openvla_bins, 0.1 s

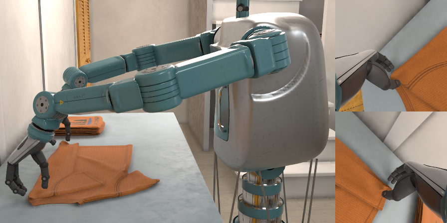R -376 97 1521, 21 95 23, -97 23 -4, 35, tips 15 22 125, 21 72 126, 4 72 125. L -342 191 1107, 21 95 23, 97 -22 3, 39, tips 15 -20 124, 21 -74 125, 4 -74 126. Base. Camera 1247, 1 -98 -22

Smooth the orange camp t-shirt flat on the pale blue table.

128 123 127 128 128 130 113 128 127 128 128 129 128 128 129 128 128 122 127 128 128 129 125 128 129 128 128 127 128 128 127 128 128 128 128
